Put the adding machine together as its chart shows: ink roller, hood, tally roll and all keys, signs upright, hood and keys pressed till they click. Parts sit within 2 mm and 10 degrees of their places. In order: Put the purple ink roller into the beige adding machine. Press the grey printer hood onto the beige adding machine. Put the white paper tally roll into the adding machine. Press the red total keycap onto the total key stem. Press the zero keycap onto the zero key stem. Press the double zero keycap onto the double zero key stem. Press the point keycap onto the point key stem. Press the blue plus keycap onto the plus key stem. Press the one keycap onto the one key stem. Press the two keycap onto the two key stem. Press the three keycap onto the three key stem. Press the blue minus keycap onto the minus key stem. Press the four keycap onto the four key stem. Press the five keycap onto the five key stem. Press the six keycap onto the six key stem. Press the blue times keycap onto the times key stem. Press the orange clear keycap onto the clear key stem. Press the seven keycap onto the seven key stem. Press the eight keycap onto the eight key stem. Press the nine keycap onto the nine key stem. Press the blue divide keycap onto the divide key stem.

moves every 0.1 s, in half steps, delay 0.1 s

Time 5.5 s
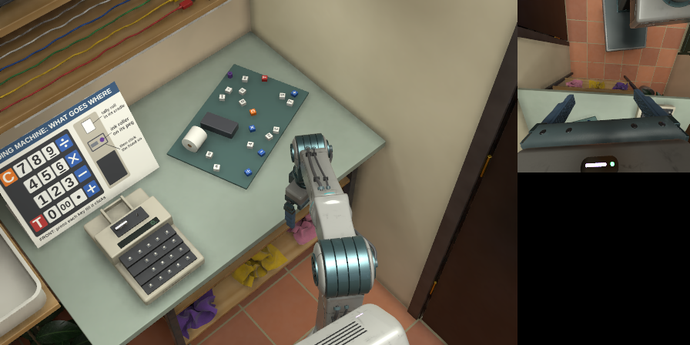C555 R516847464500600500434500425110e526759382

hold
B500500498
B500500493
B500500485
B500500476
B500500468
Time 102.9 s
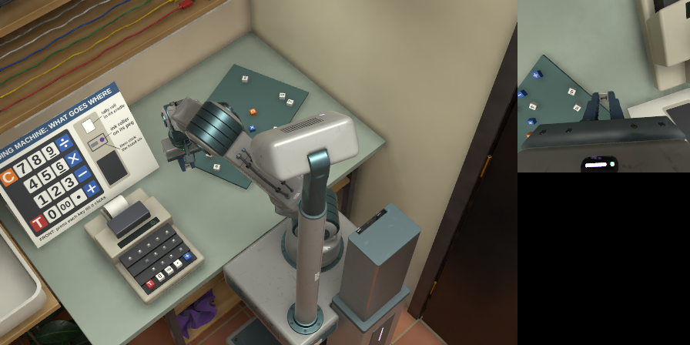C555 R434894524500600500415500447017e468775470

R472490401500414500500
R472490401498414500500e535480471
R474490397498414500500e531484469
R472490391500414500500
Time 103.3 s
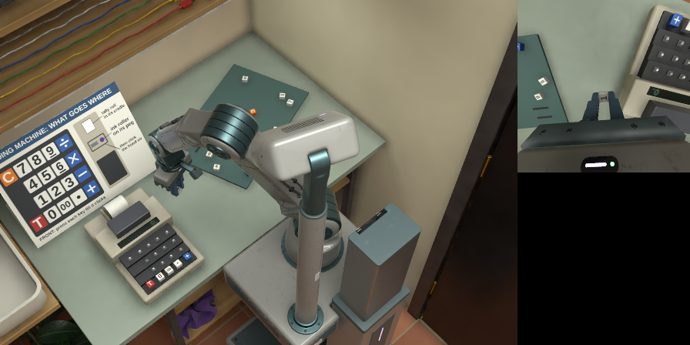C555 R428892503500600500465500406017e476770464

R470488388500414500500
R469488384500416500500
R468488380500420500500
R468490378500424500500
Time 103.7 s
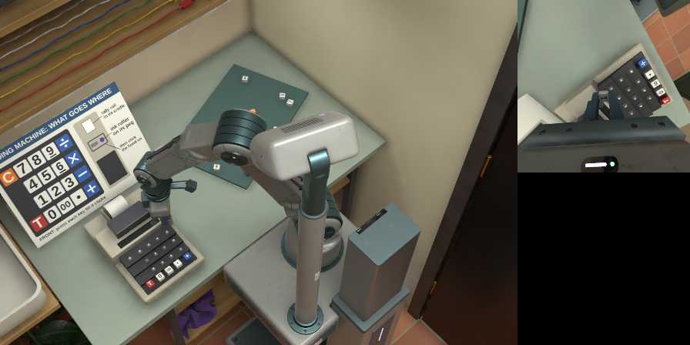C555 R422889478500600501526500404017e481768458

R468500382498434500500
R473514393498446500500
R481528426500464500500
R490536461500482500500e471516477
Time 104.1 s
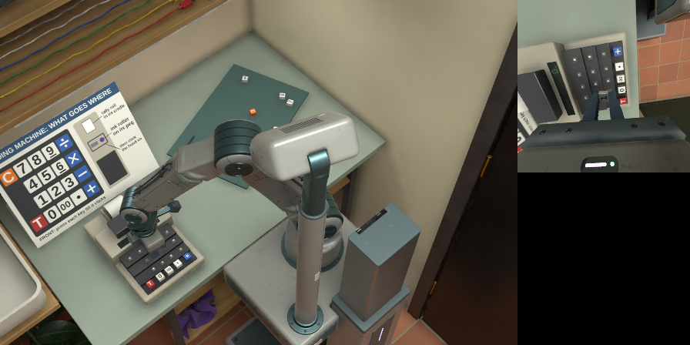C555 R416892456500600501563500422017e478770452

R495526487498494500500e481512487
hold
hold
hold
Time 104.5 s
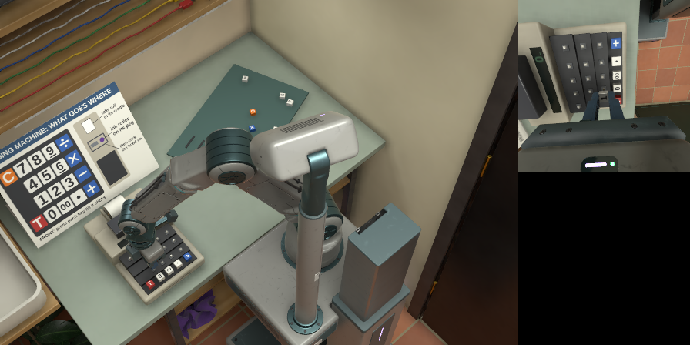C555 R416895454500600500565500424017e476772451

hold
hold
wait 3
R500510500
R500522500
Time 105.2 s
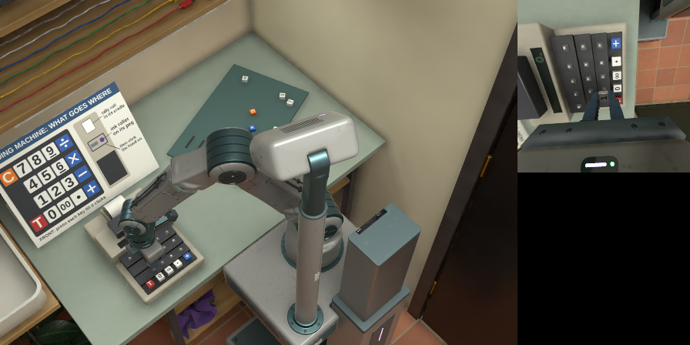C555 R416895454500600500565500424017e475772451

R500526500
R502524500
R502520500
R500516500
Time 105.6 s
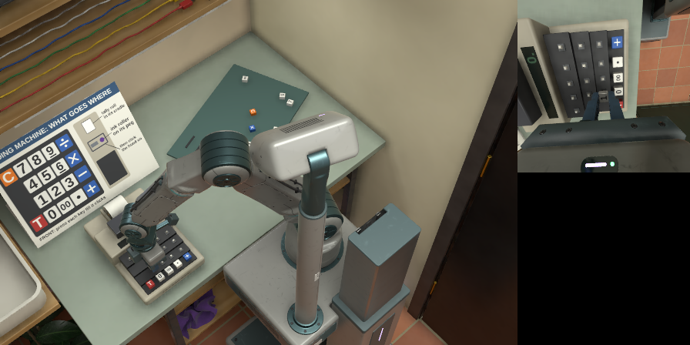C555 R416901454500600500565500424017e472774450

R500514500
R500516500
R500514500
R500518500
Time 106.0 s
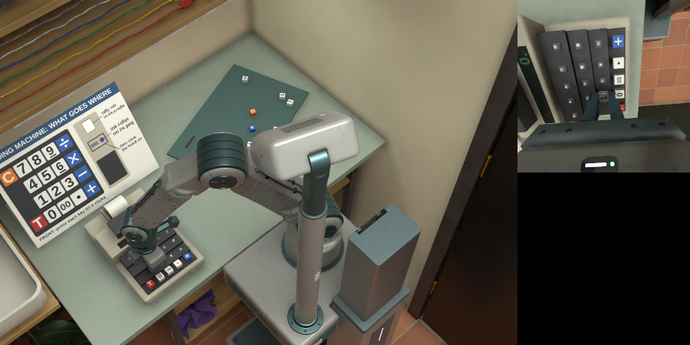C555 R416903454500600500565500424017e470775450

R500516500
hold
R500508500
R500500500
R500498500
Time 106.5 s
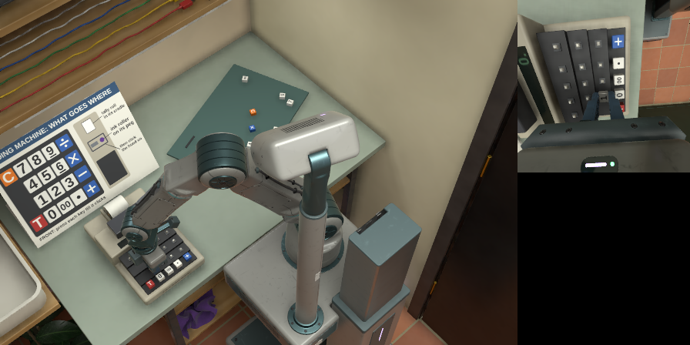C555 R416903454500600500565500424017e471775450

hold
hold
R500498500500500500510
R500498500500500500506
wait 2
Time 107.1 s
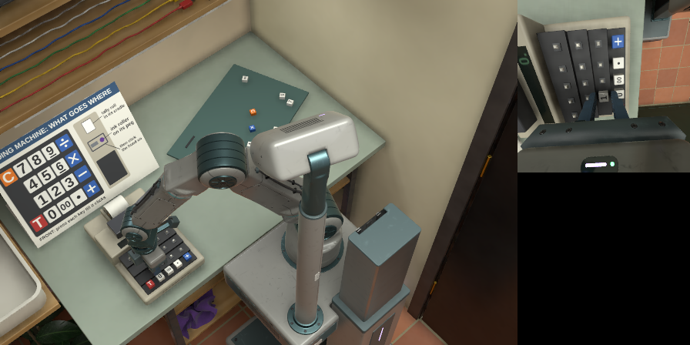C555 R416903454500600500565500424023e471775450

R503484505500502500500
R508458511500506500500
R525446534500520500500
R548454570500540500500
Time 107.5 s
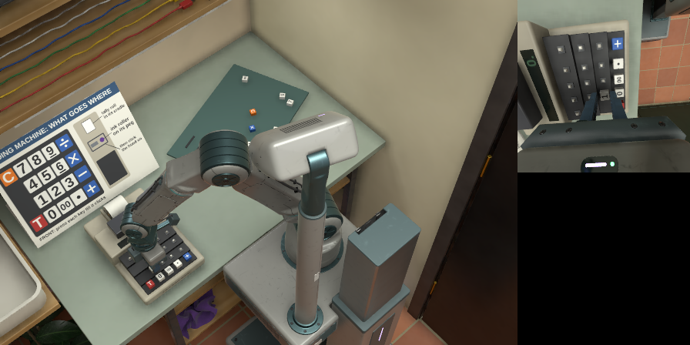C555 R416899455500600500563500422023e474773451

R564474597500560500505
R572494608500572500500e534480528
R575510610500580500500e519488525
R572514608500586500500e509494525
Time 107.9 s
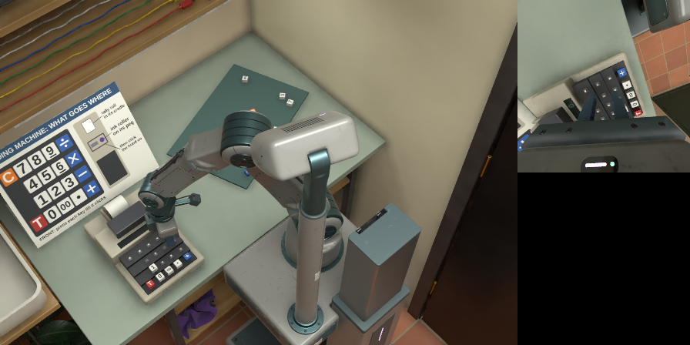C555 R431893476500600500520500402028e485766459

R570514606500590498500e503498526
R569512601500592498500
R566514597502592498500
R564512595502590500500
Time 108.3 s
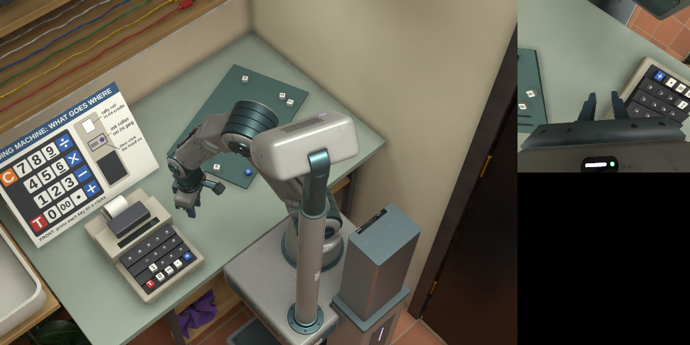C555 R446895499500600499454499411028e484766465

R563512593500590500500
R563512593500590500500
R563512593502590498500e462520534
R564512595502590498500e457526539
